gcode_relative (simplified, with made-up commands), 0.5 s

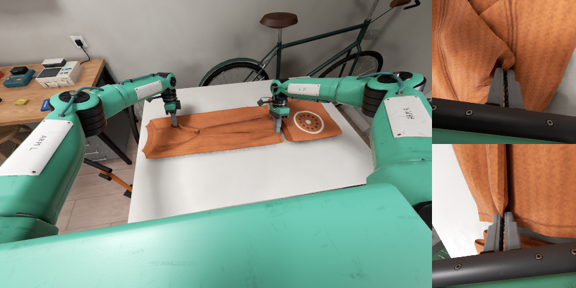R 577 -397 26, -53 0 -85, 85 0 -53, 4. L 696 118 34, -35 1 -94, 94 1 -35, 3. Base. Head -9 56. Camera 127 -12 649, 55 -8 -83, -15 -99 0

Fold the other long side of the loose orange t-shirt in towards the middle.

T1 G91 G1 X0.2 Y0.9 Z-1.6 A-0.1 B-5.2 C0.0 S3.1
T2 G91 G1 X-11.4 Y-0.5 Z-2.7 A-0.2 B-5.2 C0.0 S5.7
